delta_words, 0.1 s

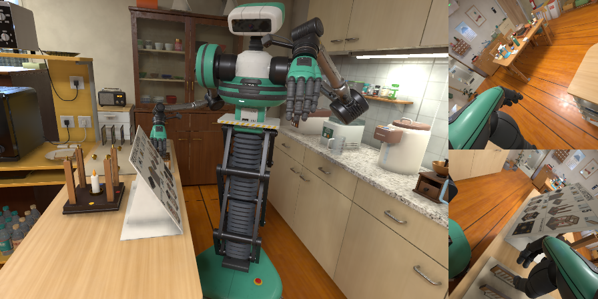R -283 427 1179, -1 100 0, 24 1 -97, 21, tips 15 29 125, 24 64 125, 7 64 125, -10 41 66, -21 39 60. L 174 98 625, 0 100 0, 23 0 97, 96, tips 15 12 123, 21 -106 124, 4 -106 125, -13 -107 122, -28 -104 102. Base. Camera 1367, 2 32 95, 100 -6 0

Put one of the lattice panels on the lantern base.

R down 10 away 1 tipright 1 close 1t500500500i500500500m500500500r500500500l500500500 L left 1 B500500500
